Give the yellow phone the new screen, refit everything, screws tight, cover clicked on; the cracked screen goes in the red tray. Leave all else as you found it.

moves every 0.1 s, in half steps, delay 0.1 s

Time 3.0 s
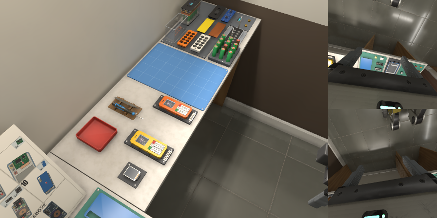C552 R596638302500600500451500413110e665601317 L514642248500600500451500413110e524599178

hold
R500494500 L500494500
R500480500e500482500 L500480500e500482500
R500464500e500464500 L500464500e500464500
R500452500e500454500 L500452500e500454500
R500448500e500452497 L500448500e502454501
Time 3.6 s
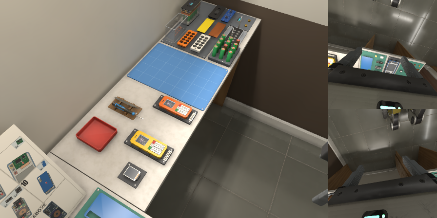C552 R596630302500600500451500413110e665595317 L514635248500600500452500413110e525593178

R500454500e500454497 L500452500e502456501
R500462500e500460500 L500460500e500458500
R500472500e502466504 L500474500e497462498
L500488500
hold
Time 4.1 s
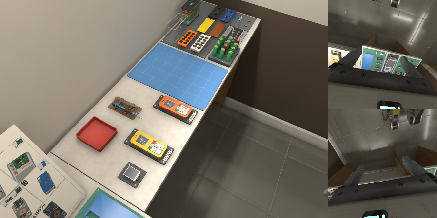C552 R596621302500600500451500413110e665585317 L514625248500600500451500413110e524583178

hold
hold
hold
B500500499
B500500494
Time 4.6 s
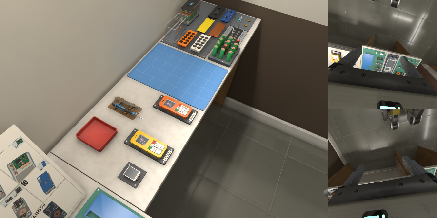C552 R597622302500600500451500413110e665585317 L514626249500600500451500413110e524583178

L500500500 B500500485
B500500475
R502500501 L502500501 B500500465
B500500455
B500500446
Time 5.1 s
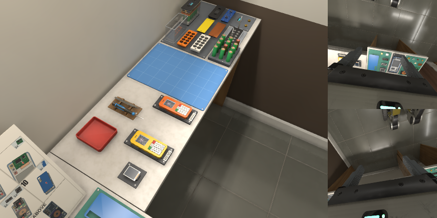C552 R607622305500600500443500418110e676586312 L519626260500600500443500418110e522583189

L500500503 B500500439
B500500433
R503500500 B500500428
B500500423
B500500420
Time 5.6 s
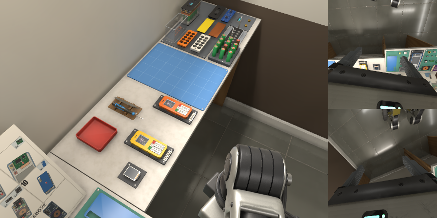C552 R633622305500600500424500435110e702586295 L537626284500600500424500435110e522583215

B500500419
B500500419
B500500420
B500500422
B500500426
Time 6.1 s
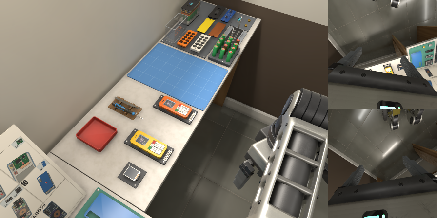C552 R662622297500600500408500461110e725586267 L564626306500600500408500461110e529583244

B500500431
B500500437
B500500444
B500500452
R499500502 L498500499 B500500462
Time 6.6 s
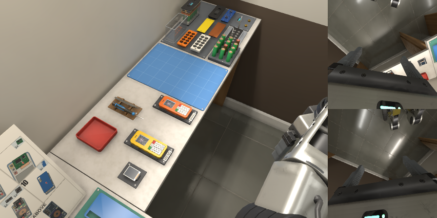C552 R682622286500600500402500483110e736586242 L588626316500600500402500483110e540583264

B500500471
B500500481
R497498500
L497500500 B504500503
B512500514
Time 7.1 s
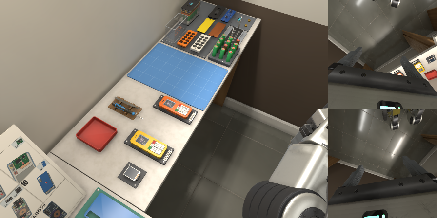C552 R686621283500600500401500488110e738585236 L594625318500600500401500488110e543583269

B522501527
R499502504 B532501539
B541502549
L497500500 B548502558
R498500503 B554503566
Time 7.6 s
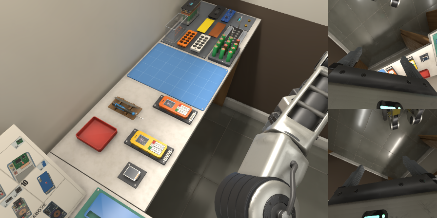C552 R670621309500600500404500473110e728585271 L574626330500600500404500473110e531583274

L497500500 B559504572
B562504576
B564505578
B564505578
B563505576
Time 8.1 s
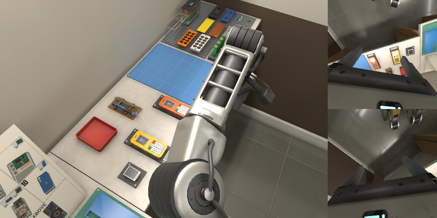C552 R626621355500600500416500445110e697585330 L528626345500600500416500445110e507583278

B560504573
B555503567
B549503560
B541502551
R501500498 B533501541
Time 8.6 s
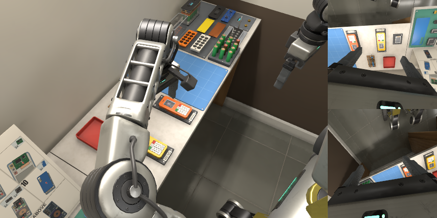C552 R588621377500600500430500429110e658585372 L495626346500600500430500429110e486583276

B524501530
R504500498 B514501518
L503500500
L504498501
R504500501
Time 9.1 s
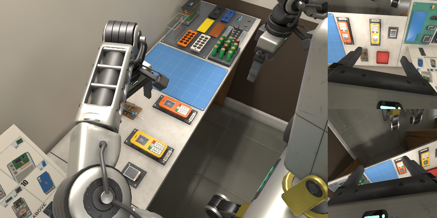C552 R578621381500600500434500425110e647585381 L486626345500600500434500425110e481583274

hold
hold
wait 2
R499500502500502500500
R499504504500506503500
R498510509501514506500
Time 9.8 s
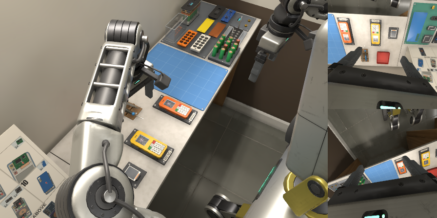C552 R578622381500600500433500425110e648586381 L486626345500600500434500425110e481583274

R499514514499524507500
R497520520498532512500e516518500
R493526525499540514500e521524499
R490530528496548517500e523532503
R486536530494554521500e523540506
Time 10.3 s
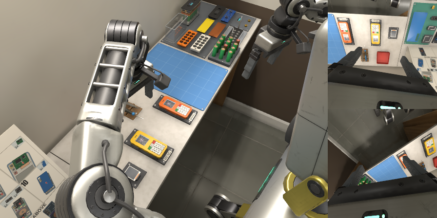C552 R577627386490599501416492447110e652592381 L486626345500600500434500425110e481583274

R482540532493558522500e522546507
R478544531490560525500e521554509
R472548526484562526500e521556509
R464550520480564528500e513560513
R455550515478564528500e505564517
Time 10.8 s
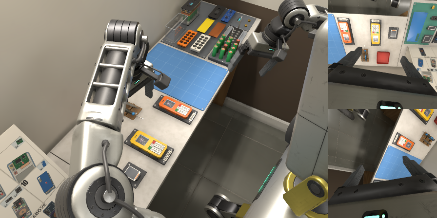C552 R571639394468595501405468501110e657606384 L486625345500600500434500425110e481583274

R447548506473560530500
R440544495469556529500e492564519
R433538485466550529500e485558522
R427534473462546528500e482560519
R425526463459540529500e474556523
